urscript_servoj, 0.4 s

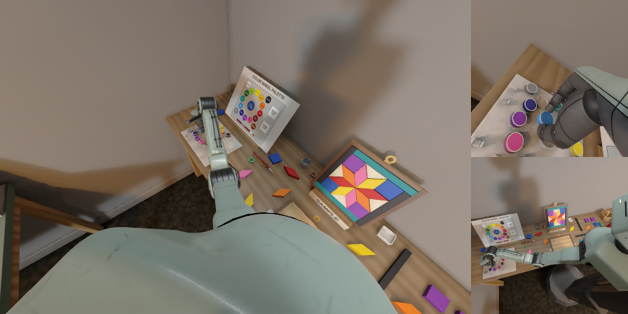R joints -44 41 68 10 -74 -17, 577 550 74, -1 -1 -100, 49 87 -1, 13, tips 20 34 148, 21 77 150, 8 54 76, -13 52 67. Torso joints 576. Base. Camera 92 37 765, 49 29 -82, 51 -86 0
servoj([-0.7636, 0.7134, 1.1919, 0.1800, -1.2966, -0.2902])
rq_move(227)
set_thumb([0.020, 0.034, 0.148])
set_index([0.021, 0.077, 0.150])
set_middle([0.008, 0.054, 0.076])
set_ring([-0.013, 0.052, 0.067])
set_torso([0.576])
set_base([0.000, 0.000, 0.0000])

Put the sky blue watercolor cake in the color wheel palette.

servoj([-0.7781, 0.8790, 0.8275, 0.2414, -1.0988, -0.3991])
rq_move(255)
set_thumb([0.020, 0.047, 0.145])
set_index([0.023, 0.062, 0.146])
set_base([0.000, 0.000, -0.0003])
